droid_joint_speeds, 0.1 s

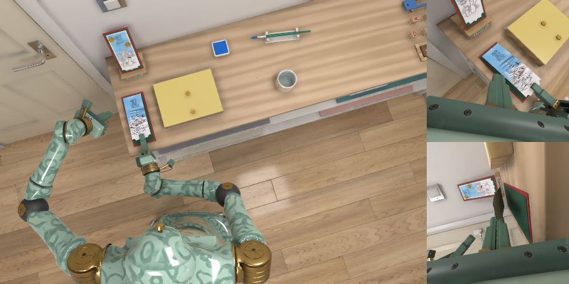R joints 50 -6 -93 75 -23 -83 -147, 513 153 47, 96 27 -7, -7 -2 -100, 0. L joints 55 52 -39 101 -132 83 -31, 581 261 150, 46 -40 -79, -65 -76 1, 0. Torso joints 306. Base. Camera 251 -137 1471, 16 0 -99, -2 -100 -1

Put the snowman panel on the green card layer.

[0.00, 0.00, 0.00, 0.00, 0.00, 0.00, 0.00, 1.00, 0.00, 0.00, 0.00, 0.00, 0.00, 0.00, 0.00, 1.00, 0.000, 0.000, 0.000, 0.00]
